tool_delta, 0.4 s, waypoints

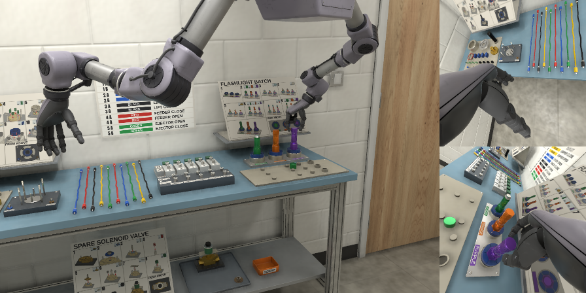R 340 395 1633, 0 100 1, -100 0 8, 22, tips 15 20 124, 23 72 125, 5 43 74, -11 40 66, -27 38 59. L -431 262 963, 32 93 -19, 78 -37 -51, 96, tips 15 12 123, 26 -105 124, 5 -106 125, -16 -106 122, -40 -102 103. Base. Camera 1402, -1 28 96, 100 3 0

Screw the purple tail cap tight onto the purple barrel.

R502503500499501402501t500500500i500499500m500500500r500500500l500500500 L500500500 B500500500
